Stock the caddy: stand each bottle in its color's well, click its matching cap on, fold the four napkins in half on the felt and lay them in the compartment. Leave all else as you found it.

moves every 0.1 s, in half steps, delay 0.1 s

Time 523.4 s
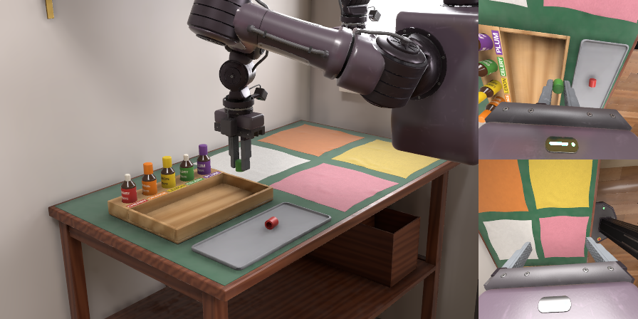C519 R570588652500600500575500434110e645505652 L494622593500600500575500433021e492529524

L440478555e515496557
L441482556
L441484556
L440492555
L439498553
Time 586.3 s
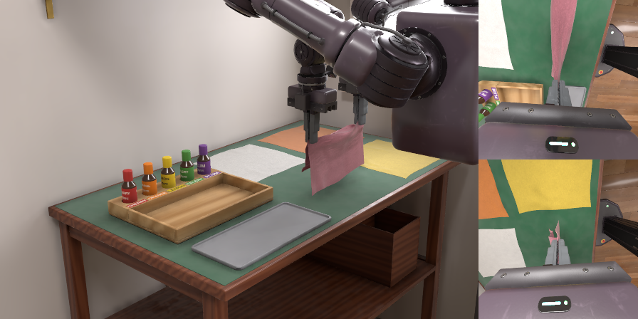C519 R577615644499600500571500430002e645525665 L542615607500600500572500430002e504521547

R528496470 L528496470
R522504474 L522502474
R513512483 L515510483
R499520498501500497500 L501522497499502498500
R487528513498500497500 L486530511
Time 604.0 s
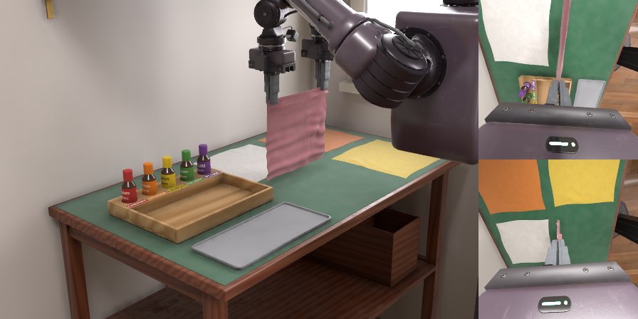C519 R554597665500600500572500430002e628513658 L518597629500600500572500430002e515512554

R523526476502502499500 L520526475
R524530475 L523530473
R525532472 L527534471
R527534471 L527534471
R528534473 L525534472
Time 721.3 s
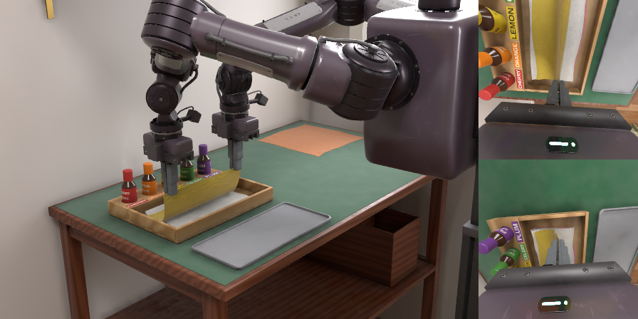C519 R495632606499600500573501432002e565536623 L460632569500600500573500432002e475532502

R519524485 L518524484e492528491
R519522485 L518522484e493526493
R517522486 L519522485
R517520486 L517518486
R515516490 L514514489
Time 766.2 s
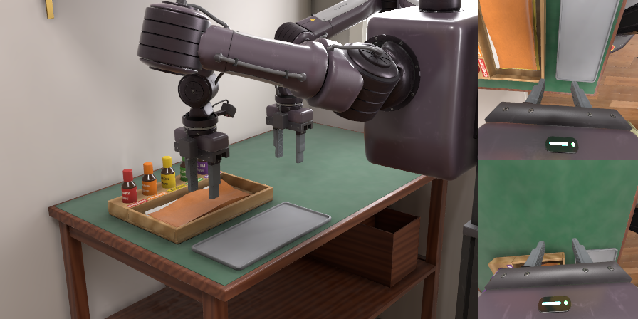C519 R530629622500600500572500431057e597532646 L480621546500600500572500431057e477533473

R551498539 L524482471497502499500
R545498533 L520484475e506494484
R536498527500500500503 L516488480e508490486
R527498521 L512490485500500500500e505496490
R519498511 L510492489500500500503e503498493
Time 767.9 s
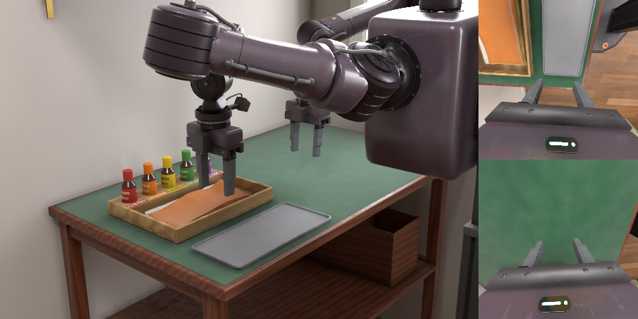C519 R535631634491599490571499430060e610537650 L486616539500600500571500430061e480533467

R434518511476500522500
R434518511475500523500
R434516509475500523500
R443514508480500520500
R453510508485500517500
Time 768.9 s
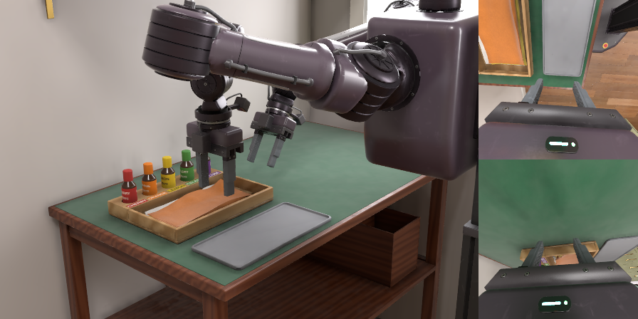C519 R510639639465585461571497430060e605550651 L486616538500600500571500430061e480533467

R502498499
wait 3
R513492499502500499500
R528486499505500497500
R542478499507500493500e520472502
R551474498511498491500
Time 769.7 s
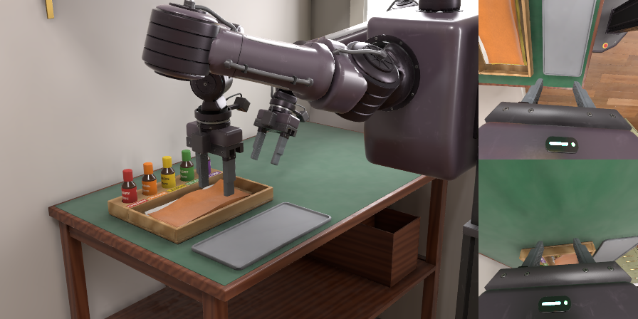C519 R515636639467587464571497430060e609547652 L486616539500600500571500430061e480533467

R556470498512498490500
R560470497511500488500
R560468497511500488500
R558468498514500489500
R560468497514500489500
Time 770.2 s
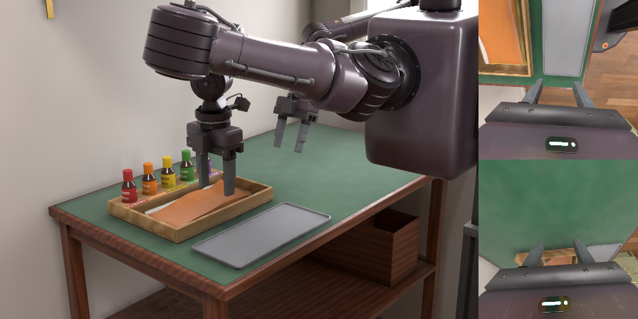C519 R530627638476594475571499430060e619539652 L486616539500600500571500430061e480533467

R560468497511500488500
R552472500510498489500
R540478500508498490500
R529484498506500494500
R521488496504500495500
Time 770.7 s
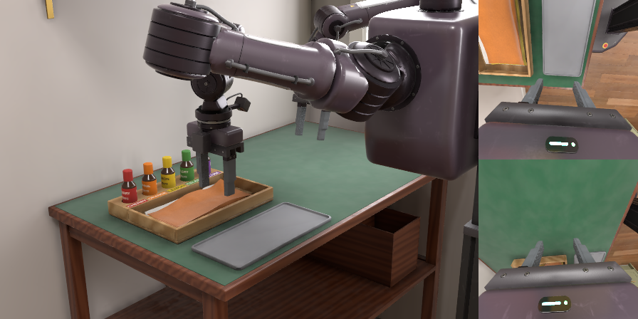C519 R543621638485597483572499430060e626535651 L486616539500600500571500430061e480533467

R513494499
R504498500
hold
hold
hold
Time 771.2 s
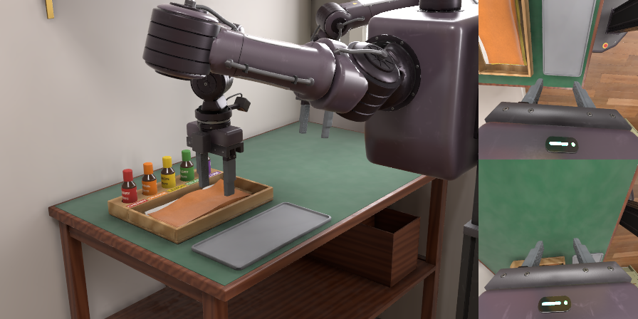C519 R544620638486598484572499430060e627534650 L486616539500600500571500430061e480533467

hold
hold
R501498497
hold
hold
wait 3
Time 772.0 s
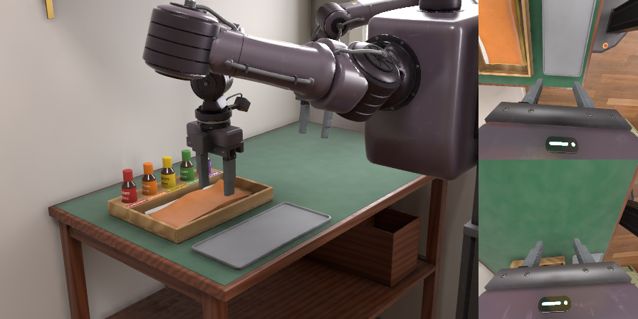C519 R544620638486598484572499430060e627534650 L486616539500600500571500430061e480533467

hold
hold
hold
hold
hold
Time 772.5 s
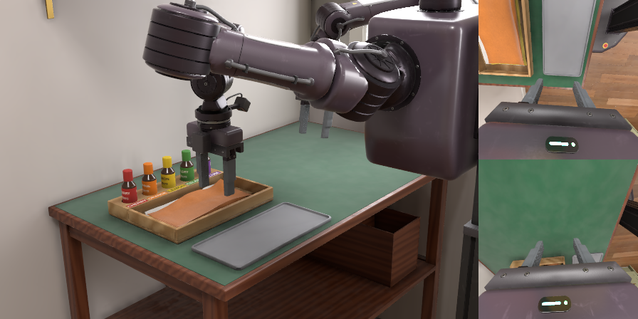C519 R544620638486598484572499430060e627534650 L486616539500600500571500430061e480533467

done
